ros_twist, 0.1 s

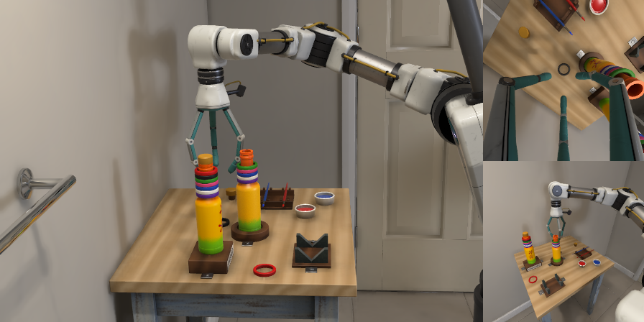R 672 -62 145, 0 -1 -100, -26 97 -1, 59, tips 0 -36 199, 31 18 199, -31 18 199. Camera 337 1419 636, 17 -94 -30, -98 -17 -5

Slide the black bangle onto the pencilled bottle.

twist: {linear: {x: 0.000, y: 0.000, z: -0.219}, angular: {x: 0.06, y: -0.04, z: 0.71}}
gripper: {position: 0.059}
thumb: {thumb_x: 0.000, thumb_y: 0.000, thumb_z: 0.000}
index: {index_x: 0.000, index_y: 0.000, index_z: 0.000}
middle: {middle_x: 0.000, middle_y: 0.000, middle_z: 0.000}
